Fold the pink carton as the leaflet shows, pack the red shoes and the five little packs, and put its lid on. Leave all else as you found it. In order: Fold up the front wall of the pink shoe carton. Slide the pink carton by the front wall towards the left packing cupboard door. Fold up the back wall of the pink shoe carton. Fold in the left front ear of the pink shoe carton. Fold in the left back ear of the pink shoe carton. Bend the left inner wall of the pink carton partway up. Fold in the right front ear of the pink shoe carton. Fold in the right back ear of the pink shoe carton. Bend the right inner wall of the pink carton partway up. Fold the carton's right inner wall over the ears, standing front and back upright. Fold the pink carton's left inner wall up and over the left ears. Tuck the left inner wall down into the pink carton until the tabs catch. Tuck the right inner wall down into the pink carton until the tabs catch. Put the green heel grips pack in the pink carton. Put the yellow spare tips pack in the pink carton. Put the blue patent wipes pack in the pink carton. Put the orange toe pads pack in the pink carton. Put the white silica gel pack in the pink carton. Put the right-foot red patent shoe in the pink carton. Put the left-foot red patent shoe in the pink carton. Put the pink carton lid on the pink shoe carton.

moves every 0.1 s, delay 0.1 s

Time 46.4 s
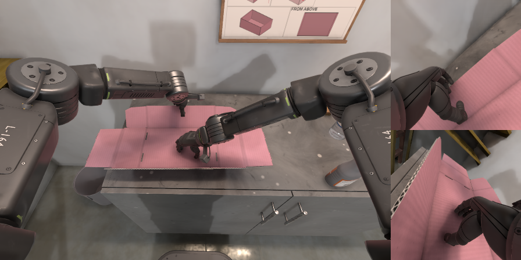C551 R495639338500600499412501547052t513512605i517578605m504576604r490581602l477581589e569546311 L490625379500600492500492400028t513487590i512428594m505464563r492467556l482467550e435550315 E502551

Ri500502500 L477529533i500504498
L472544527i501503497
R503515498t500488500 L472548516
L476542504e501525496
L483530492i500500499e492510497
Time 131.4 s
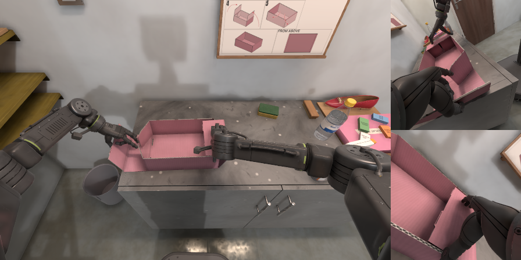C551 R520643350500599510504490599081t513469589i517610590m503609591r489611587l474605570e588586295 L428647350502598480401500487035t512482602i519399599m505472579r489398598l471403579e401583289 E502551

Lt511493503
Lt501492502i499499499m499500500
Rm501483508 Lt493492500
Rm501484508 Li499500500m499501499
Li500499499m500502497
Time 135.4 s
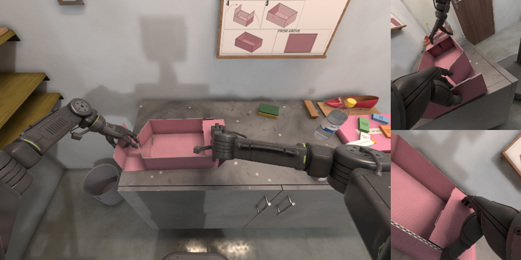C551 R520643350500599510505490599081t514469589i517610590m504610591r489611587l474605570e588586295 L428647349502598479401500487032t510469605i519399599m503450605r489398598l471402578e401583289 E502551

Lt506478490m500516489
Lm499515488
Lt507477490m502514488
hold
Rt503509506
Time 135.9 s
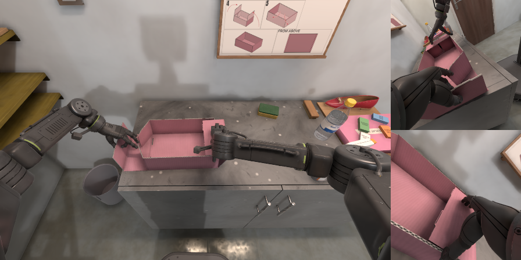C551 R520643350500599510505490599081t514469589i517610590m504610591r489611587l474605570e588586295 L428647349502598479401500488028t511469604i519399599m504458600r489398598l471402578e401583289 E502551

hold
Rm500489507 Lt507478490
hold
Rt504508506
Rm500489506
hold
Rt503508506
hold
Rm500490506
L502501502
L503502504
L503503504
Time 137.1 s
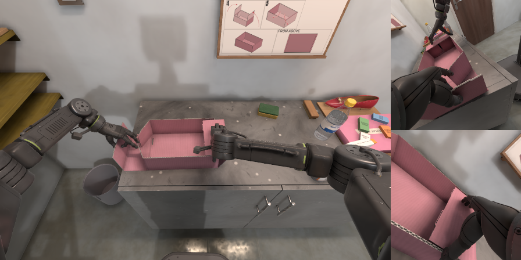C551 R520643350500599510505490599081t513469590i517610590m503611591r489611587l474605570e588586295 L428647350503598479401500488029t511469604i519399599m503457600r489398598l471402578e401583289 E502551

hold
hold
hold
L508501504499499504500e500496502
Rm500489505 L515500504499499508500e499491505
L524498504498499513500e499486508
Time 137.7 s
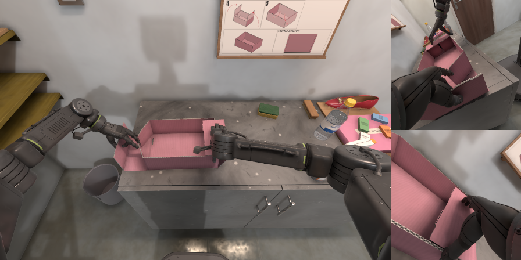C551 R520643350500599510505490599081t513469590i517610590m503611591r489611587l474605570e588586295 L429647350502598479401499488029t512469604i519399599m503458600r489398598l471402578e402584290 E502551

Rm501489505 L529495504498499516500e501483511
L531490503498499518500t505478490e502482513
L532485504498499517500i499490494r496500499l499496495e505481515
L530481504498499514500t504478490i500489493r492499498e505479515
L527478503498499510500i500492494r492499498e505478515
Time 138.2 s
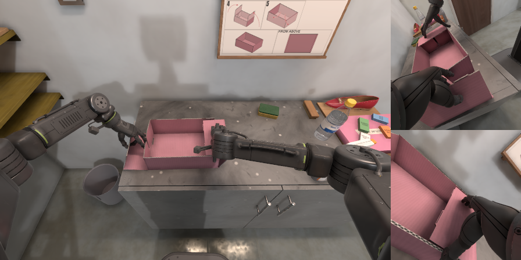C551 R520643350500600510505490599081t513469590i517610590m503611590r489611587l474605570e588586295 L437645351483596477403479488027t512469604i519400599m503457600r490399598l471402578e402578294 E502551

Rm501489506 L525477503499500503500r499499499l498495495e503479512
L525477503500500498500i501493494r503500501
L526479503501500494500
Rt503509506 L527481503501499492500i501504502r506500501l501503503
Rm501489507 L528483503501499492500r502500500
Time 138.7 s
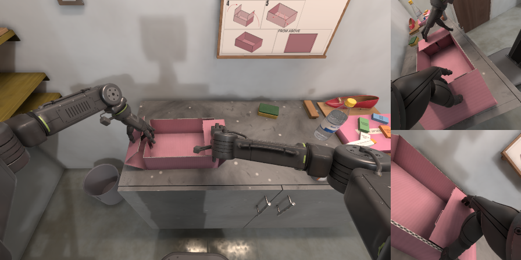C551 R520643350500600510505490599081t514469590i517610590m503611590r489611587l474605570e588586295 L446636351477594476404474488030t512468604i519394595m502456601r487398597l469397573e403571298 E502551

L530485503501499493500t503480491
L531489503501500495500m504518486
L532493503r499500500
L530497503500500498500
L526499503
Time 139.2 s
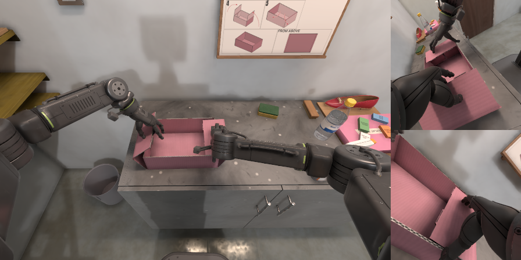C551 R520643350500600510505490599081t514469589i517610590m503612590r489611587l474605570e588586295 L457631351484596477403481488026t512467604i519402600m502454603r489398597l471403579e405570300 E502551

L518501502
Rm501487507 L511502502
Rm501486507
hold
hold
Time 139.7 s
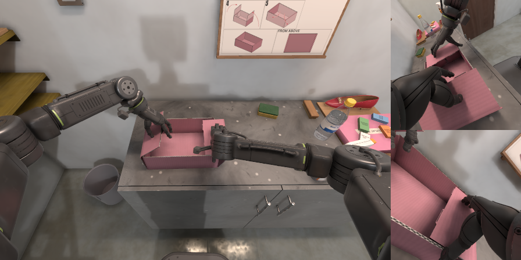C551 R520644350500599510505490599081t514469589i517610590m503612590r489611587l474605570e587586295 L464630352484596477403481488026t512467604i519402600m502454603r488398597l471403579e408571302 E502551

Rt502509506m501485507
Lt504481491m503516489l499497497
Lt503489496i500495497m503514490
Rm501485507 Lt499514504i499492495m500495499r500498499
Rm501484507 Lt500545499i499488491m498465500r501495495l501498497
Lt500559488i499489490m499443492r501493493l503496496
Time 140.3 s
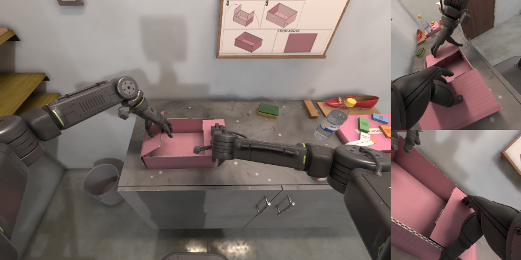C551 R520643350500599510505490599081t514469589i517610590m503612590r489611587l474605570e587586295 L464630352485596477402482488034t512471605i519399598m502452603r488397597l471400576e408571302 E502551

Lt500550483i499491491m501445488r501492491l503494493
Lt500528485i500495494m503467488r501495494
Lt501510492i500499498m503485492
Lt501503496r500499499
Rm501484507 L500499501
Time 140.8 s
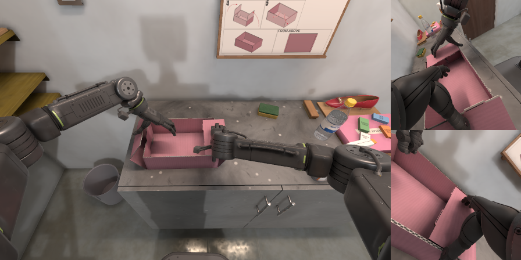C551 R520643350500600510505490599081t515469589i517610590m503611590r489611587l474605570e588586295 L464630352485596477402482488081t512531590i518389589m503391592r490389588l474395570e408571301 E502551

L500493501
L500489501e497492501
hold
hold
hold
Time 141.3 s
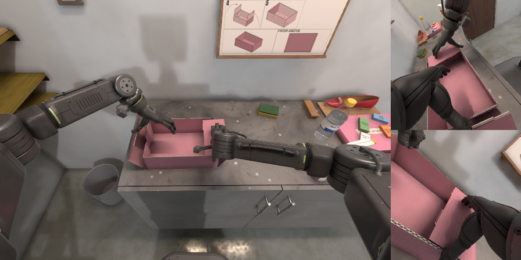C551 R520643350500600510505490599081t515469589i517610590m503611590r489611587l474605570e587586295 L463627352485596477402482487081t512531589i518389589m504389591r489389588l474394569e407569301 E502551

hold
L495488499
L488478498500499500500e486486494
L477477495503494499500e473484484
L465485492506489497500e462488472
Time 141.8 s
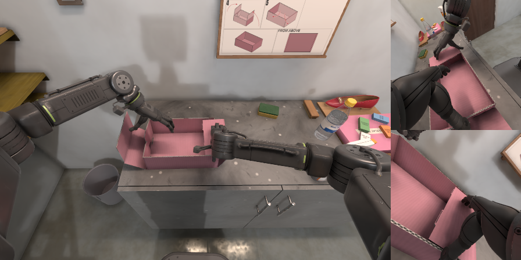C551 R519643350500600510505490599081t515469589i517610590m504611590r489611587l474605570e587586294 L462623351486596477402482487081t512531589i518389589m504389591r489389588l474394569e406567301 E502551

L451495489508484495500e452492457
Rt501510506 L439501486510481494500e448494446
Rm501484508 L432504484511479494500e449493439
L429505482511478495500e454490437
Rt503510507 L428505482511478495500
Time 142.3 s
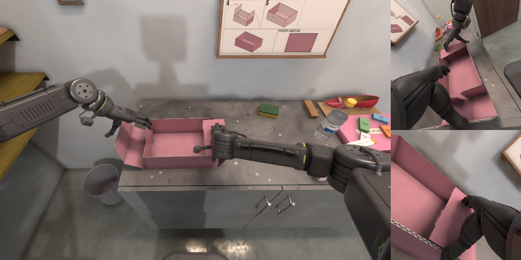C551 R520643350500600510505490599081t514469589i517610590m503611590r489611587l474605570e588586295 L442622347496599487407492464081t512531589i518389589m504389591r489389588l474394569e389564286 E502551

Rt503509507m501484508 L429505482511478495500
Rt504509507 L432506484511478494500
Rt503509506 L437509485510479495500
L448519488508484496500
R502515499 L460530492505490498500
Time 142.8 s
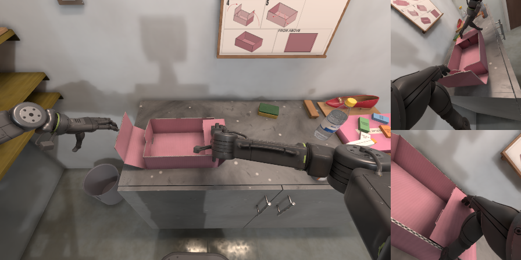C551 R520643350500599510505490599081t515469589i517610590m503612590r489611587l474605570e588586295 L416624341506600502421506439081t512531589i518389589m504389591r489389588l474394569e376559263 E502551

Rm501483508 L474544496
Rm501482508 L485553499
R502515500 L494555501
L502551502501500500500
L516538504502501498500
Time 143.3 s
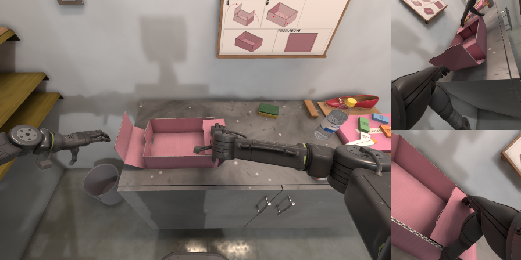C551 R520643350500599510505490599081t515469589i517610590m503612590r489611587l474605570e588586295 L407641339507600506425509434081t512531589i518389589m504389591r489389588l474394569e376562260 E502551

Rm501481508 L529524508504503496500e509518515
L537510514506507492500
L539500520509511489500
Rm501480508 L536497522510513486500
L532497523511513484500
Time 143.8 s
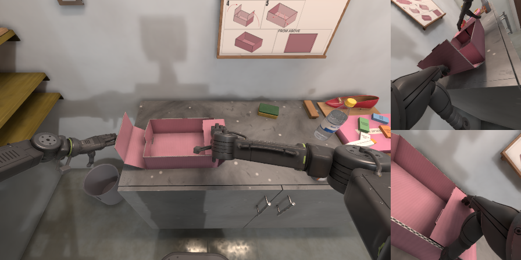C551 R520643350500599510505490599081t515469589i517610590m503612590r489611587l474605570e588586295 L418648343516598512422520441081t512531589i518390590m504389591r489389588l474394569e379570265 E502551

L529499523511513483500
L528501523512513482500e526541515
L528504523511512481500e532544518
L528506521510511480500e539545520
Rm501480508 L525507518509509482500e540539522
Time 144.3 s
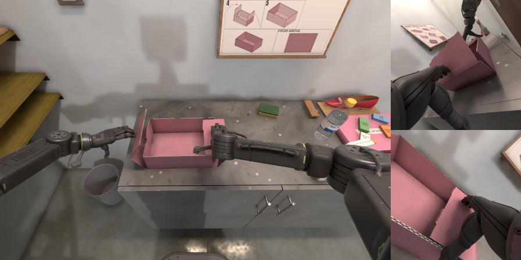C551 R520643350500599510505490599081t515469589i517610590m503612590r489611587l474605570e588586295 L430647352542589521421546460081t512531589i518390590m504389591r489389588l474394569e387583271 E502551

Rm501479507 L521507515507507485500e538531521
L515506510504505490500e528520515
hold
L504503503
L502502502500500500500
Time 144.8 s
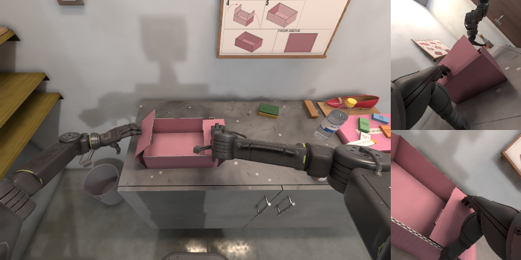C551 R520643350500599510505490599081t515469589i517610590m504611590r489611587l474605570e588586295 L436649356558579523427562471081t512531589i519389589m504389591r489389588l474394569e400594278 E502551

Rm500480508 Li499501500
hold
Lt500498503i499504503m500503502r500503503l501502503
L502499501t501492508i499509508m500509507r500509507l502507508
L502497502t501489509i499512510m500512509r500512509l502510511
L503496502t500490507i499512509m500512509r500513509l502510510e499501497
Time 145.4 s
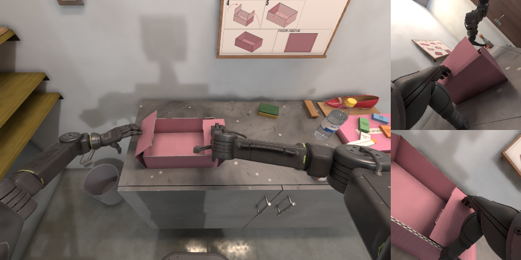C551 R520643350500599510505490599081t515469589i517610590m503611590r489611587l474605570e588586295 L437649356558578523427562471081t513527593i518393593m503393594r489394592l475399574e401595279 E502551

L504495502i500515509m500513508r500512508l501511509e500502496
L505496502500500500500t500496502i500515508m500514507r500512506l501510507e501504496
Rt502510507m501480509 L505496503500500499500t500496502i500515507m500514505r500513503l500508505e502504497
L506497503t500495503i500510504m500513503r500506501e503505498
L507496503501500498500t500494503m501505501r500505500
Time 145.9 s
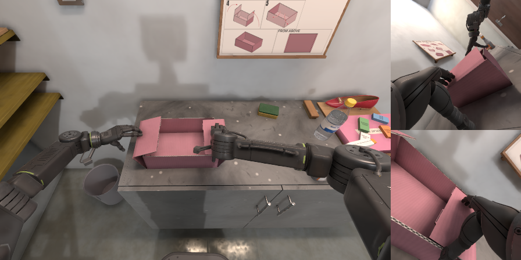C551 R520643350500599510505490599081t515469589i517610590m503611590r489611587l474605570e588586295 L438646357559577523428563471081t513517600i518410604m503409604r490414602l477414587e400596277 E502551

L508496503501502499500t500493503m500504500l500499500
L510495503500504500500t500491503i500504501m500504501
L511494503499507502500t500497502i500504501
Rt501510507 L513493503498509504500t500498501l500502501
L516492503497510508500t500497500m501502500l500503502
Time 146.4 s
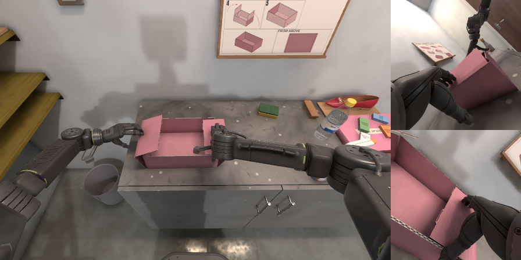C551 R520643350500599511505489599081t515469589i517610590m503611591r489611587l474605570e588586295 L441644357560577521427564475081t512508604i517415605m503415605r490416602l476413587e402596278 E502551

L520491504497512512500t500493502i500503501m501501500
L525491504496513516500t500489502i500505501m501502500
L529492504496515517500t500485502i500508501m500503500
L531495504497515516500e508484523
Rm500478509 L532497503498514514500t500507498i502497499m500499500
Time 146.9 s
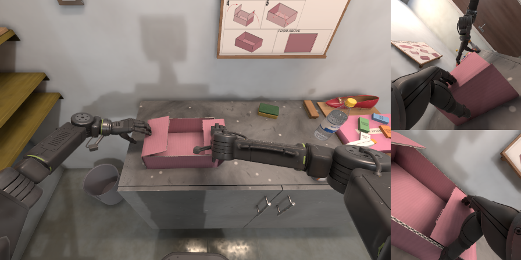C551 R520643350500599511505489599081t515469589i517610590m504611590r489611587l474605570e588586295 L449641358549587508415550485063t513495606i516422606m503418605r490416602l476417588e403592284 E502551

L532499503499512511500i502492499
L530500503499509509500i502489498
Rt501510506 L522500503i502492498
L513501502500503503500
Rm500478508 Li500501500
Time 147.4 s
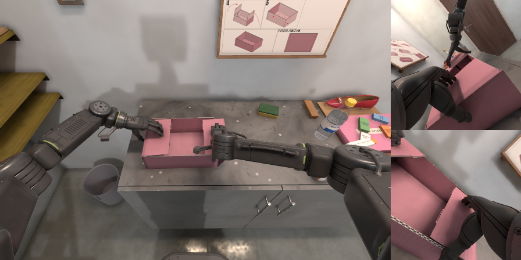C551 R519643350500599511505489599081t515469589i517610590m504611590r489611587l474605570e588586294 L458640358538592501408538496076t512504604i518414605m503416605r490416602l476417588e407588291 E502551

L502501501
Li499503501m500501500
Rt502510507m500477508
L501502501500500501500t500496500i500505500m500503500r500503500l500502501
L500508499500500503500t500491500i500510500m500508500r500509500l500507503
L499515498499500506500t500487500i500513500m500512500r500513500l500510503
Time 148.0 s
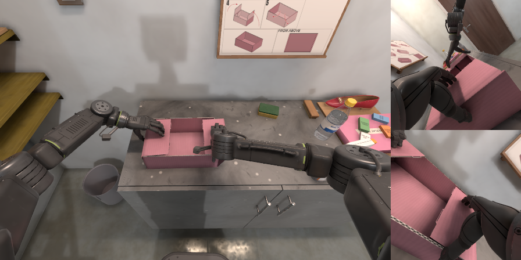C551 R519643350500599511505489599081t515469589i517610590m503611590r489611587l474605570e588586294 L459640358538593501407538497072t513502604i518419605m503417605r490418602l476418589e407588291 E502551

L498521498499500508500t500499500i500513500m500512500r500512500l500511502
Rt501510507 L498525498499500510500t500502500i500514500m500513500r500512500l500508501
L498527500499500512500i500513500m500512500r500505500l500506500
Rm500479508 L496524501499500513500t501488500i500503500m500499500r500501500l500499500
L495520501499500513500r500497500
